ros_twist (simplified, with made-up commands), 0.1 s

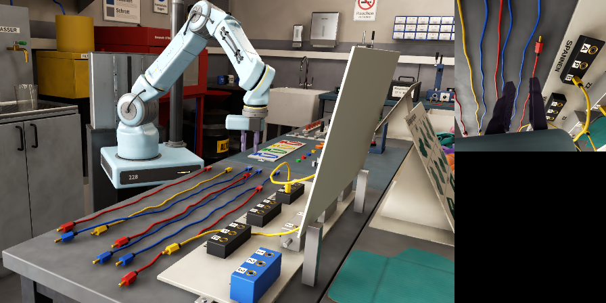R 549 203 133, -6 5 -100, 50 87 1, 21. Camera 1506 -349 393, -87 43 -24, 43 90 4

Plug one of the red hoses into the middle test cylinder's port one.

twist: {linear: {x: -0.085, y: 0.028, z: -0.016}, angular: {x: -0.26, y: -0.71, z: 1.36}}
gripper: {position: 0.021}
